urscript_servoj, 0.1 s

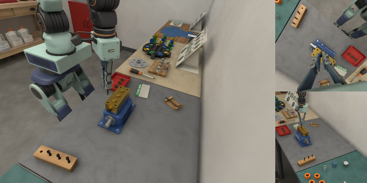R joints 22 14 0 114 0 52 -75, 415 -159 218, 0 0 -100, -80 60 0, 8. Torso joints 389. Base. Camera 651 -516 541, -22 73 -64, 92 37 10
servoj([0.3867, 0.2420, -0.0027, 1.9868, -0.0044, 0.9143, -1.3147])
rq_move(239)
set_torso([0.389])
set_base([0.000, 0.000, 0.0000])

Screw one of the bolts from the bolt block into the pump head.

servoj([0.2863, 0.2628, 0.0406, 1.9589, -0.0084, 0.9227, -1.1702])
rq_move(244)
set_base([0.000, 0.000, -0.0001])
